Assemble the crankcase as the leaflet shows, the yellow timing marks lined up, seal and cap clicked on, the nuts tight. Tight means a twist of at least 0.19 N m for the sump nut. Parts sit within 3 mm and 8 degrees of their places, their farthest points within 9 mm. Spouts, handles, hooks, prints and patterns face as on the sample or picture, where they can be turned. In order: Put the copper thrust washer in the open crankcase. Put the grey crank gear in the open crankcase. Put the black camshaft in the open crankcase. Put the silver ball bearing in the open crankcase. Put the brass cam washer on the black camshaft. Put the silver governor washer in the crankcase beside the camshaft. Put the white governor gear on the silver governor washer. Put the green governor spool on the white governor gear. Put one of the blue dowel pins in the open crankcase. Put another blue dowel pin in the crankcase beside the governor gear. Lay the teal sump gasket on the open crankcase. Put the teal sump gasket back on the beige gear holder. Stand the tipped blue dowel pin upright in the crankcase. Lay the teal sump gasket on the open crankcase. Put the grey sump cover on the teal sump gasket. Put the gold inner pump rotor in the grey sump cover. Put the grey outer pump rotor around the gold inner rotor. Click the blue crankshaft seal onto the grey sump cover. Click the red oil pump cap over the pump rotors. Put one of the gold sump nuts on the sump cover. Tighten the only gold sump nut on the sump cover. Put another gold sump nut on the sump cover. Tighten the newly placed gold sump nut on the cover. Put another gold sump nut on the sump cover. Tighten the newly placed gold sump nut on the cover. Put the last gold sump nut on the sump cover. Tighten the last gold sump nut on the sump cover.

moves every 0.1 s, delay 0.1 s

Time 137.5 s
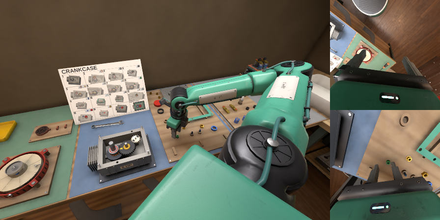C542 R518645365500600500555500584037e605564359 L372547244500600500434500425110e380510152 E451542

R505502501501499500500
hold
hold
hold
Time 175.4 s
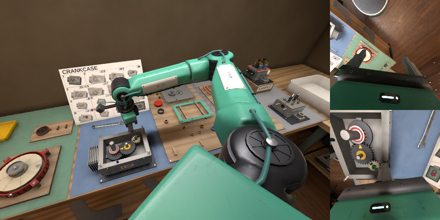C542 R464632362499600500454499589000e554564383 L372548244500600500434500425110e381510153 E451542

R506515502
R504512501
R503507500
R503502500
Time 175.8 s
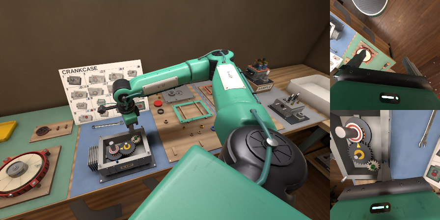C542 R464633363499600501455499589000e554564384 L372548244500600501434500425110e380510153 E451542

R503498500
R503494500
hold
R501495499
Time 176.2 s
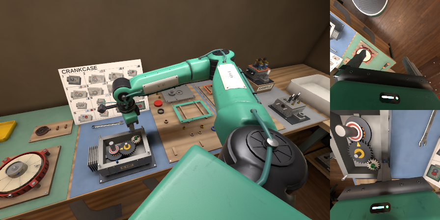C542 R465632362500600500455500589000e554563383 L372548244500600500434500425110e381510152 E451542

hold
hold
R499496499500500500526
R499492498
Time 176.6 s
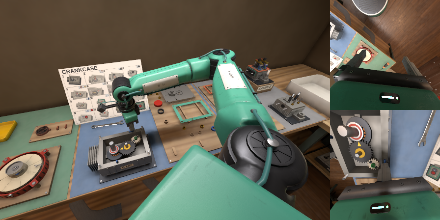C542 R465631362500600500455500589012e554563383 L372548244500600500434500425110e381510152 E451542

R499493498
R500496498
hold
hold
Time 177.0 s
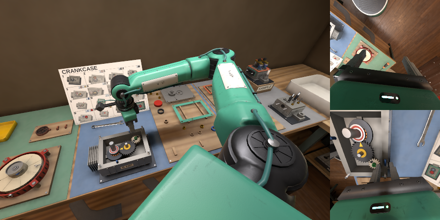C542 R464629362500600500455500589026e554562383 L372548244500600500434500425110e381510152 E451542

hold
R504492501500500500508
R508485503
R515484505500501500500
R523487509500502500500
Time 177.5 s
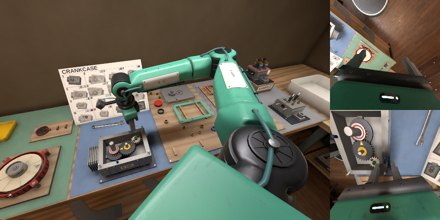C542 R466626363500600500455500589034e556561383 L372548244500600500434500425110e381510152 E451542

R534495514500502500500
R544502518500502500500
R550509520500503500500
R551512521500503500500
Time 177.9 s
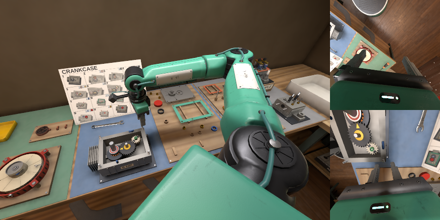C542 R481625369500600500457500591034e576562377 L372548244500600500434500425110e381510152 E451542

R550514521500503500500
R549513520500503500500
R550513520500503500500
R549513521501503500500
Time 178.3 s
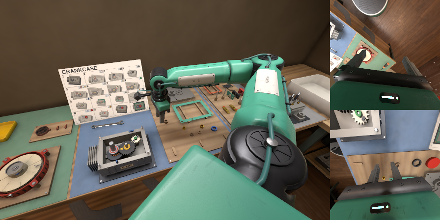C542 R502630378500600500462500592034e596563366 L372548244500600500434500425110e381510152 E451542

R550514521501503499500
R549513520500503499500
R549513520500503500500e529500474
R549513521500503500500e526501474 Le499502502
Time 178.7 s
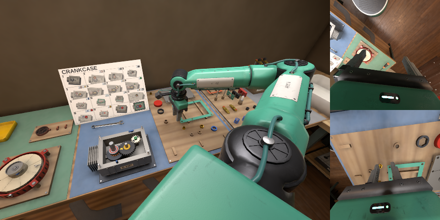C542 R523636387500600500465500594034e610563355 L372548244500600500434500425110e380510152 E451542

R550513520e523500476
R548512520501503500500e519498479
R543512517e515498483
R535509514500502500500e510499488
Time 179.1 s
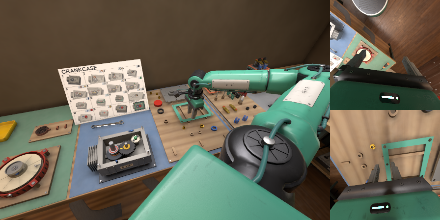C542 R543642395500600500469500595034e619562345 L372547244500600500434500425110e380510152 E451542

R523505509e506500493
R514503505e503500497
Re501500500
hold
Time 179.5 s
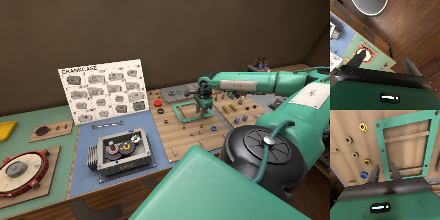C542 R552645399500600500470500596034e620562343 L372548244500600500434500425110e380510152 E451542

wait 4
R500498499
hold
hold
R500499498
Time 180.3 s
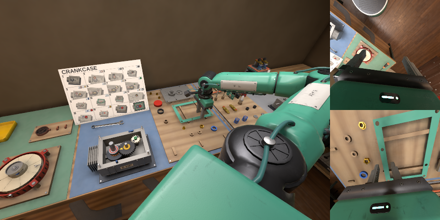C542 R552645399500600500470500595034e621562343 L372548244500600500434500425110e380510152 E451542

hold
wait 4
R498506499500501500500
R496512498
R496513498
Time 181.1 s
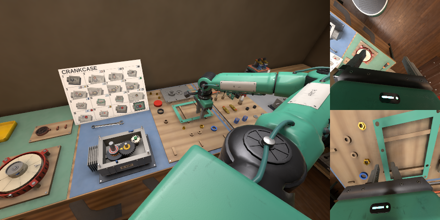C542 R551647399500600500471500596034e620562344 L372548244500600500434500425110e380510152 E451542

R498510498
R499505499501500500500
hold
hold
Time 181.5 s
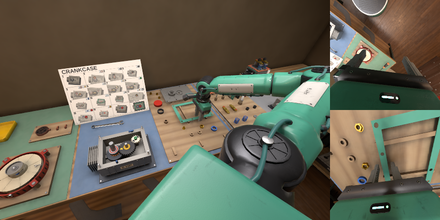C542 R550651399500600500471500596034e619562345 L372548244500600500434500425110e380510152 E451542

hold
R500499499500500500496
hold
R501499499500500500496
R501499499500500500496
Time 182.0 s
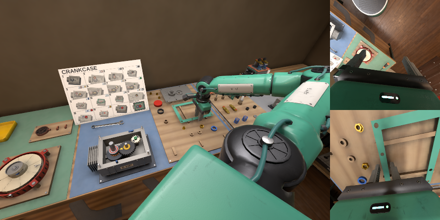C542 R550651399500600500471500596028e619562345 L372548244500600500434500425110e380510152 E451542

R500499499500500500496
R500498499500500500496
R500498499500500500496
R500499499500500500496
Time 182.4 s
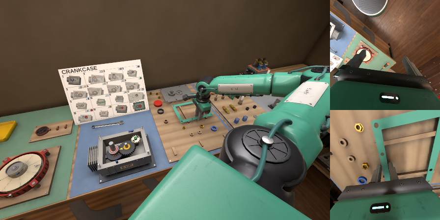C542 R550650399500600500471500596020e619562345 L372548244500600500434500425110e380510152 E451542

R500499499500500500496
R501499499500500500496
hold
R500499499500500500496
R500499499500500500505
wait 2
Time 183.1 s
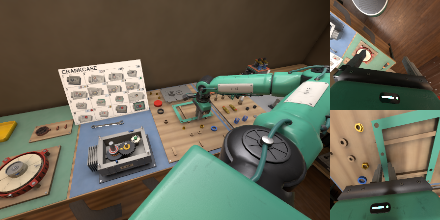C542 R550650399500600500471500596017e619562345 L372548244500600500434500425110e380510152 E451542

R499491497
R497482496
R494471493501500500500e505502495
R490464490e504504494
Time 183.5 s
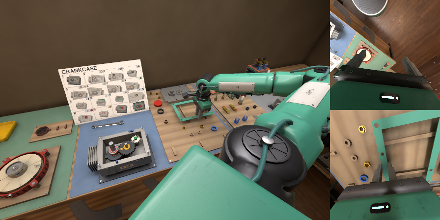C542 R550646398500600500471500596017e619562344 L372548244500600500434500425110e380510152 E451542

R481464482e501503499
R472469475e496502505
R465477469
R461483466
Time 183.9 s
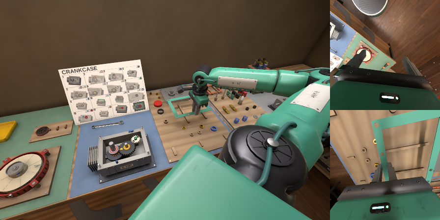C542 R540633390500600501471499596017e620564343 L372548244500600500434500425110e380510152 E451542

R460489464
R460491464
R460493464
R460493464
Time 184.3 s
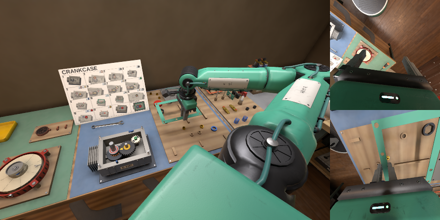C542 R521628374501600501471499596017e611563354 L372548244500600500434500425110e380510152 E451542

R460492464
R460492465
R460492465
R460492464
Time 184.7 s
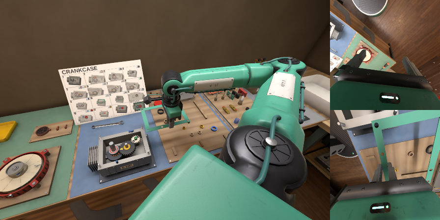C542 R504625360501600501471499596017e596563366 L372548244500600500434500425110e380510152 E451542

R459492464e447496530 Le500500501
R460492465e444495528
R460492465e441495525
R461494464e438497521
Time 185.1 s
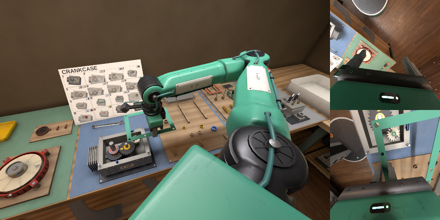C542 R487622345501600501471499596017e573562378 L372548244500600500434500425110e380510152 E451542

R460495464e434497517
R461498465e434498512
R466501469e442498507
R473503476
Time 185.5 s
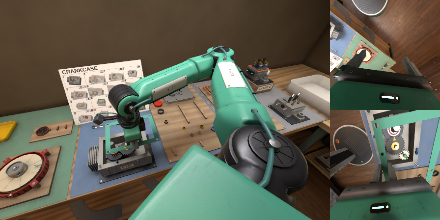C542 R471621331501600501471499596017e547560384 L372548244500600500434500425110e381510152 E451542

R482502484
R490501491
R497501496
hold
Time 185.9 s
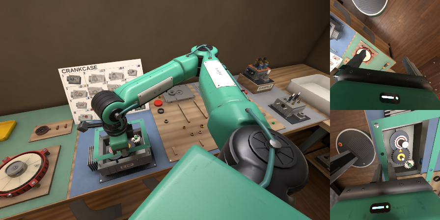C542 R465621327500600501471499596017e538560384 L372547244500600500434500425110e381510152 E451542

hold
hold
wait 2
R502500501
hold
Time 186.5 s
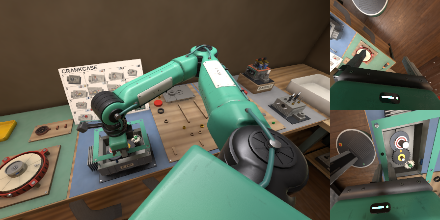C542 R465621327500600501471499596017e538560384 L372547244500600500434500425110e381510152 E451542

hold
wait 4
R501505499
R501510499
R501516499
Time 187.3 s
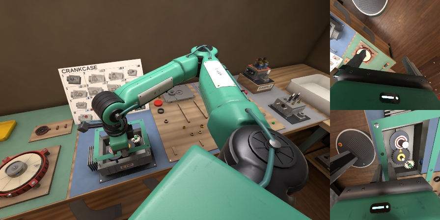C542 R466623327500600501471499596017e538561384 L372547244500600500434500425110e381510152 E451542

R500518500
R501515500
R501510499
R501510499
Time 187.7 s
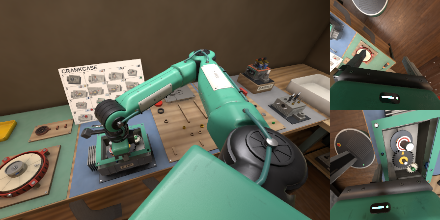C542 R466630327500600501471499596017e538565384 L372547244500600500434500425110e381510152 E451542

R501512500
R501511500
R501507500
R501504499
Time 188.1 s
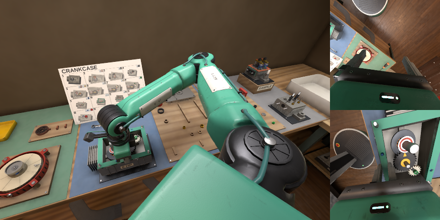C542 R466634327500600501471499596017e537567384 L372547244500600500434500425110e381510152 E451542

hold
hold
R501502500500500500540
R501502500500500500540
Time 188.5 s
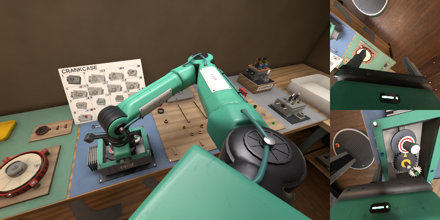C542 R465635327500600501471499596027e537567384 L372547244500600500434500425110e381510152 E451542

R501501500500500500532
hold
hold
hold
hold
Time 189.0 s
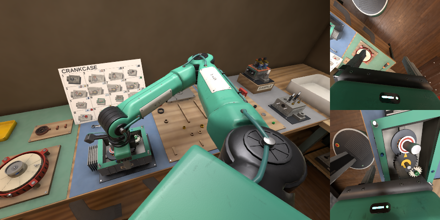C542 R466635327500600501471499596059e537567384 L372547244500600500434500425110e381510152 E451542

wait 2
R500492501500500500496
R500484503
R498478508500500500496e503487500
R496477515e507484501
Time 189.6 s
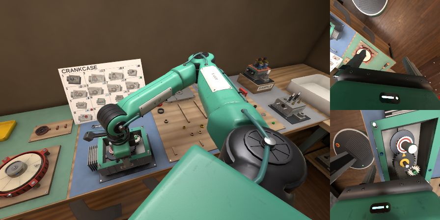C542 R465631328500600501471499596051e539564384 L372547244500600500434500425110e381510152 E451542

R492483527500500500496
R489492538
R487499546500500500496
R486502547
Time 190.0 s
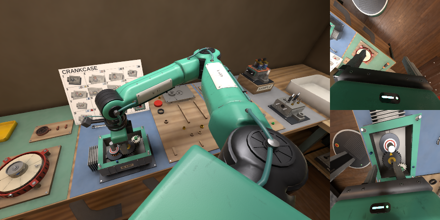C542 R461626341500600501471499596043e543562384 L372548244500600500434500425110e381510152 E451542

R488504542500500500496
R490503533
R494502522500500501496
R497500512
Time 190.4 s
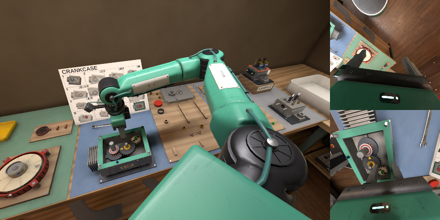C542 R457628356501600500471500596039e545563384 L372548244500600500434500425110e381510152 E451542

R499500505
R500499501501500500500
hold
hold
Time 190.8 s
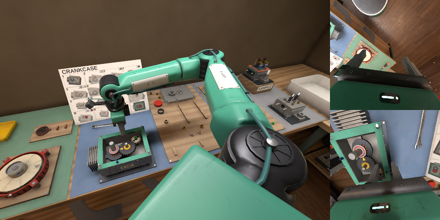C542 R456628359500600500471500596035e545564384 L372548243500600500434500425110e381510152 E451542

hold
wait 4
R501504499
R501509499
R501512500e497503500
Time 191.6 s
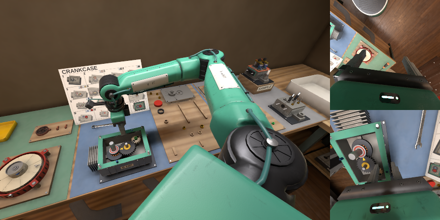C542 R456629359500600501471499596035e545564384 L372548244500600500434500425110e381510152 E451542

R501512500e497502500
R501509500
R501505499
R501502499
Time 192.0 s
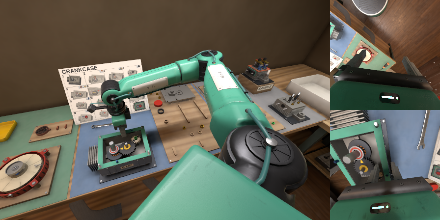C542 R456633360500600501471499596035e544565384 L372548244500600500434500425110e381510152 E451542

hold
hold
hold
R501499500500500500496
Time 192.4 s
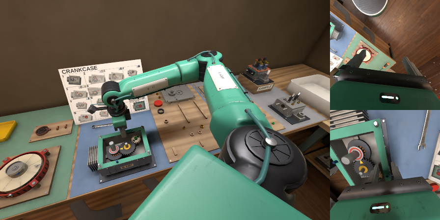C542 R456634359500600501471499596035e544565384 L372548244500600500434500425110e381510152 E451542

hold
R501499500500500500496
hold
R500499499500500500496
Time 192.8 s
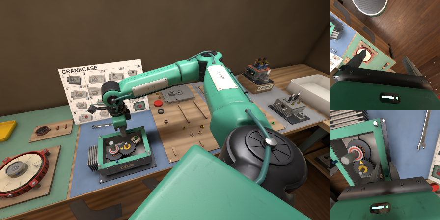C542 R456634360500600501471500596027e544565384 L372548244500600500434500425110e381510152 E451542

hold
R501499499500500500496
hold
R501500500500500500496
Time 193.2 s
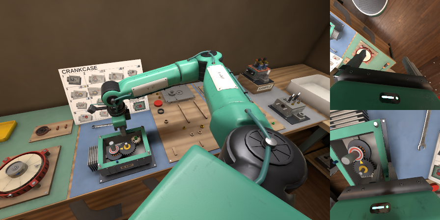C542 R456634359501600500471500596019e544565384 L372548244500600500434500425110e381510152 E451542

hold
R501500499500500500496
hold
R501500499500500501496
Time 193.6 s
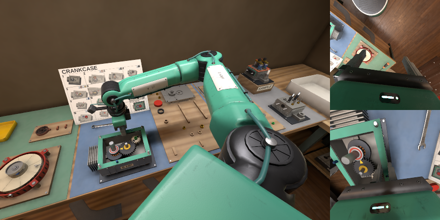C542 R456634359501600500471500596017e544565384 L372548244500600500434500425110e381510152 E451542

R500500500500500501505
hold
hold
hold
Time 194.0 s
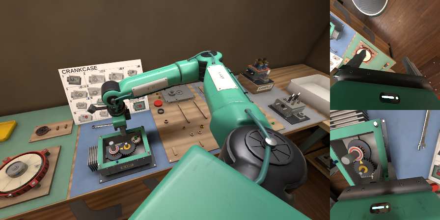C542 R456634360500600500471500596017e544565384 L372548244500600500434500425110e381510152 E451542

R501497499
R501494499500500500500
R501491500
R501489500
R501487499
